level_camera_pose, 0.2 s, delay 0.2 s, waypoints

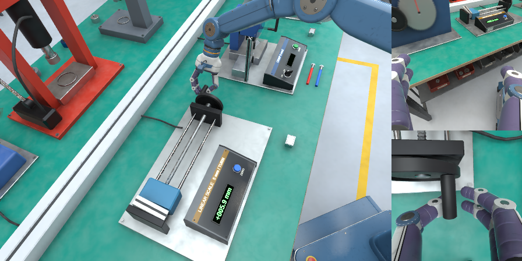R -41 692 682, -28 92 -26, -90 -15 42, 13, tips 0 -17 146, 12 14 146, -12 14 147. L 169 550 -349, -58 40 71, 79 8 60, 126, tips 0 75 145, 12 -74 147, -12 -74 147. Camera 772, -8 81 58, 100 9 0
R490673421472592474410485542013t500500500i500500500m500500500 L542637163442540571579508560126t500500500i500500500m500500500

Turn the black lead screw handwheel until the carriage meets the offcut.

R497668417482593469410497543009t500503499m500500499 L542638163442540571580508560126
